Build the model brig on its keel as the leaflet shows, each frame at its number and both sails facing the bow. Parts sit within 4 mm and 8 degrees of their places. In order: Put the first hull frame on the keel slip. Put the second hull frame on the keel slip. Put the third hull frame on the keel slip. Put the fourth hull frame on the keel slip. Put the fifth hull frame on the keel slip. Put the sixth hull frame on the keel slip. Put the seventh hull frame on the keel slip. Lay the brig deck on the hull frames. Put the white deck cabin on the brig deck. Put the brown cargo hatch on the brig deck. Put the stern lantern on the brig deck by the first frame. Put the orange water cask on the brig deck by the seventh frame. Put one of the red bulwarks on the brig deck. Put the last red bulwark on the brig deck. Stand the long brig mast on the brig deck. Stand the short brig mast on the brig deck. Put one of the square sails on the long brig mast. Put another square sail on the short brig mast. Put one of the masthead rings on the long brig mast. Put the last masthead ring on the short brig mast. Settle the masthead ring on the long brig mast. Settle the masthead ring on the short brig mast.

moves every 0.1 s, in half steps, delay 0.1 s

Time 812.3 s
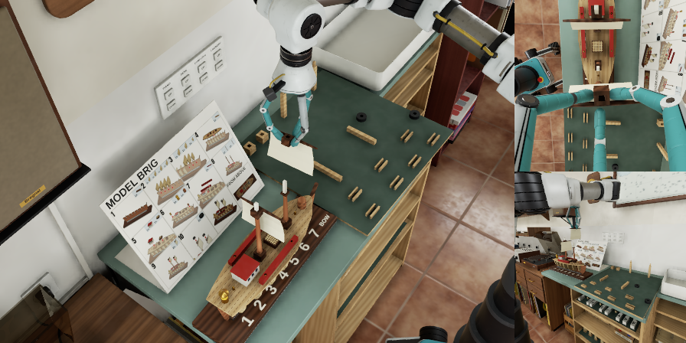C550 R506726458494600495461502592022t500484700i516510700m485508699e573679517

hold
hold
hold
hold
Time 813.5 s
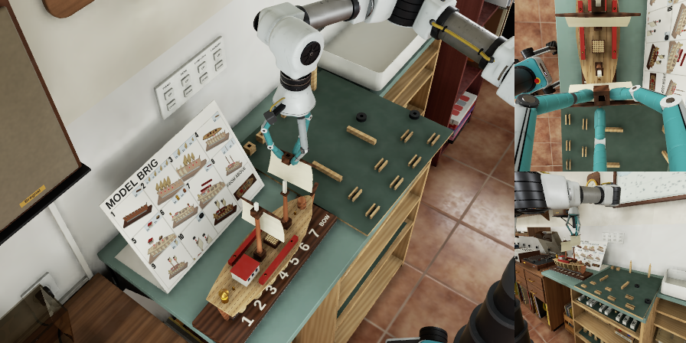C550 R506741457495600496461502592022t500484700i516510700m485508699e573686520

R502532498
hold
hold
hold
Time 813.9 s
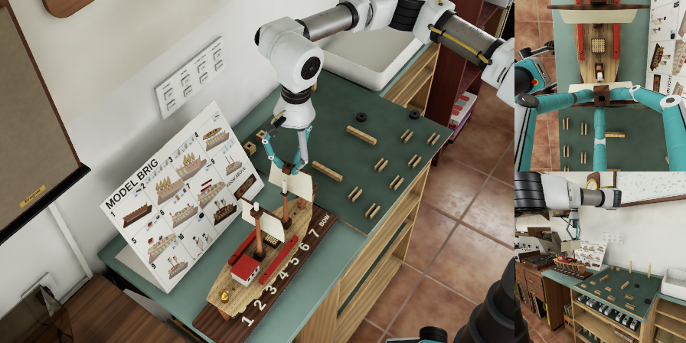C550 R506748457494600496461502592022t500484700i516510700m485508699e574690520

R502498496
hold
hold
hold
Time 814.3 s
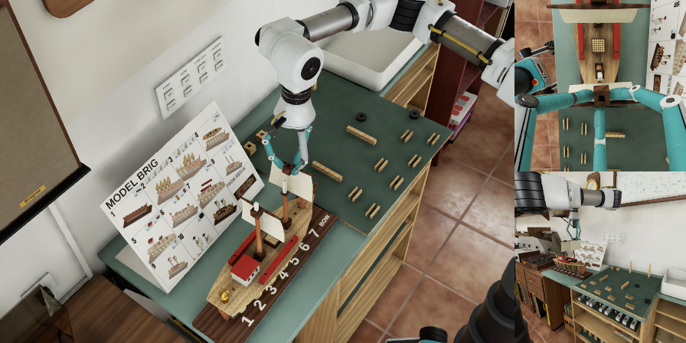C550 R506748457494600496461502592022t500484700i516510700m485508699e574690520

R500498496
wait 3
R497498488509502495500
R492498479515504489500
R487500473519504486500
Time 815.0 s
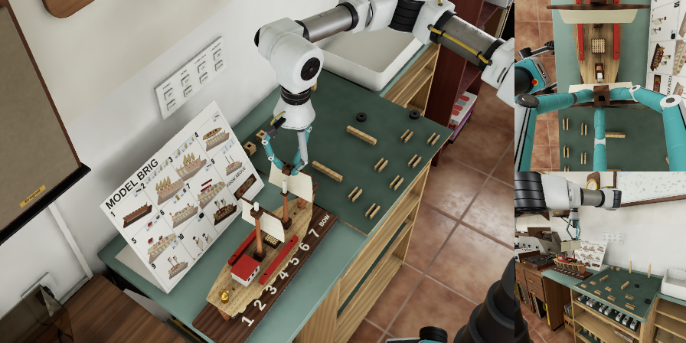C550 R506748457496600497462501592022t500484700i516510700m485508699e571689518

R487500473519506486500
R490500479517504490500
R494498483515504491500
R497502490
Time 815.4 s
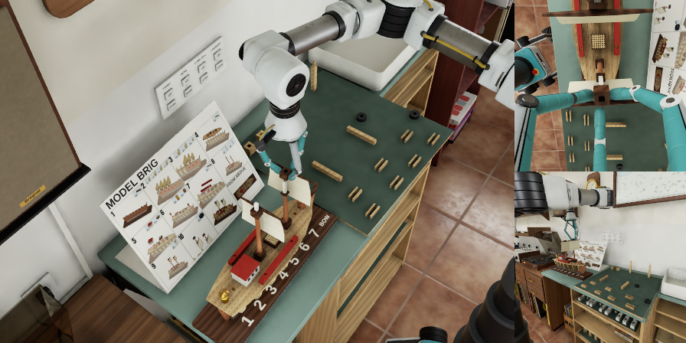C550 R504749453503600508464494593022t500484700i516510700m485508699e564686509

R499508494
R502512498
R502512498
R502510496
